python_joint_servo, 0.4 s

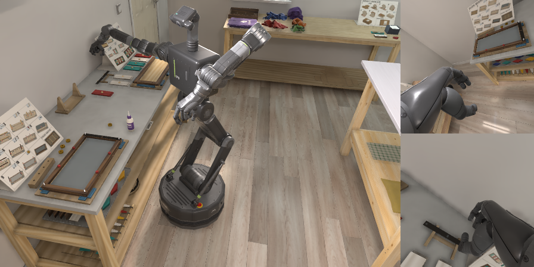R joints -21 72 62 53 57 -73 -8, 218 -856 196, 1 1 -100, 67 -74 -1, 18, tips 17 24 107, 17 71 108, 6 43 74, -10 40 66, -22 39 59. L joints 17 147 -26 119 -18 36 145, 331 392 362, 0 0 -100, -95 30 0, 46, tips 15 -16 124, 24 -77 125, 6 -77 125, -10 -40 66, -22 -39 60. Torso joints 386. Base. Camera 959 1250 1119, -50 -61 -62, -78 63 1
right.servo_j([-0.371, 1.260, 1.089, 0.930, 0.991, -1.270, -0.144])
right.gripper.move(0.018)
right.move_thumb(0.017, 0.024, 0.107)
right.move_index(0.017, 0.071, 0.108)
right.move_middle(0.006, 0.043, 0.074)
right.move_ring(-0.010, 0.040, 0.066)
right.move_little(-0.022, 0.039, 0.059)
left.servo_j([0.290, 2.559, -0.450, 2.069, -0.317, 0.627, 2.537])
left.gripper.move(0.046)
left.move_thumb(0.015, -0.016, 0.124)
left.move_index(0.024, -0.077, 0.125)
left.move_middle(0.006, -0.077, 0.125)
left.move_ring(-0.010, -0.040, 0.066)
left.move_little(-0.022, -0.039, 0.060)
torso.move(0.386)
base.move(0.000, 0.000, 0.000)

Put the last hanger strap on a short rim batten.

right.servo_j([-0.347, 1.317, 1.048, 0.805, 0.996, -1.221, -0.165])
right.move_index(0.017, 0.070, 0.108)
right.move_little(-0.021, 0.039, 0.059)
left.servo_j([0.291, 2.558, -0.451, 2.068, -0.317, 0.628, 2.536])
left.move_index(0.024, -0.076, 0.125)
left.move_little(-0.021, -0.039, 0.059)
